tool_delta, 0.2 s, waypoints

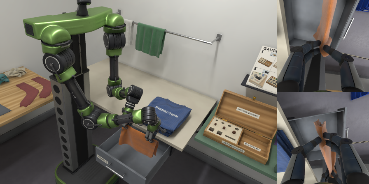R 154 902 911, 0 100 0, -63 0 -78, 3, tips 0 -11 145, 12 8 146, -12 10 146. L 3 902 1008, -1 100 0, -45 0 -89, 4, tips 0 9 143, 12 -13 145, -12 -12 146. Base. Camera 1854, 4 53 84, 100 -8 0

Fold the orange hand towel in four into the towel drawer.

R500500500500500500497t500516492i500488495m500487494 L500500500500500500496t500488495i500511495m500511495 B500500500
